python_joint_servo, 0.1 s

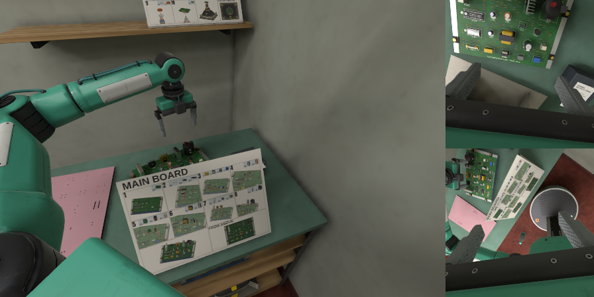R joints 146 4 -95 61 -38 104 -111, 459 75 1499, 8 18 -98, -4 -98 -19, 110. L joints 91 66 -83 97 90 -98 93, 579 446 1046, 0 2 -100, 89 -45 0, 110. Torso joints 640. Base. Camera 130 41 1441, 68 35 -65, 45 -89 0
right.servo_j([2.554, 0.076, -1.649, 1.056, -0.664, 1.807, -1.943])
right.gripper.move(0.110)
left.servo_j([1.590, 1.158, -1.451, 1.686, 1.577, -1.710, 1.632])
left.gripper.move(0.110)
torso.move(0.640)
base.move(0.000, 0.000, 0.000)

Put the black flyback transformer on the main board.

right.servo_j([2.553, 0.077, -1.650, 1.057, -0.665, 1.806, -1.943])
left.servo_j([1.578, 1.183, -1.438, 1.756, 1.591, -1.716, 1.678])
